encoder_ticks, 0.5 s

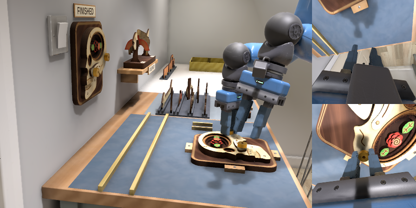R joints -47 14 78 0 -92 91, 385 105 46, 1 0 -100, 70 71 0, 24. L joints 28 -14 124 0 -94 -149, 364 363 135, 25 12 -96, -83 53 -15, 31. Torso joints 794. Camera 454 1082 371, 15 -95 -25, -99 -17 3
1517,2207,2937,2044,1001,3088,24,2362,1886,3459,2052,982,351,31,794

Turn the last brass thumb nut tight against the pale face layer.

1517,2206,2937,2046,1001,3806,20,2362,1886,3459,2052,982,351,31,794
